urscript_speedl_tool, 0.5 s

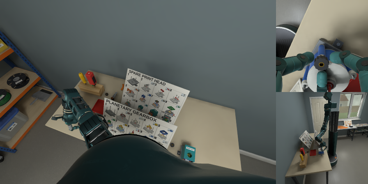R -375 767 282, 0 100 0, 33 0 94, 32, tips 0 -24 153, 21 12 152, -21 12 152. Base. Camera 861, 0 82 57, 100 0 0

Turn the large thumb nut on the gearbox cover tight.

speedl(in_tool([0.000, -0.001, 0.001, 0.00, 0.00, 0.22]), a=5)
rq_move(220)
set_thumb([0.000, 0.015, 0.000])
set_index([-0.011, -0.005, 0.000])
set_middle([0.011, -0.006, 0.000])
set_base([0.000, 0.000, 0.000])
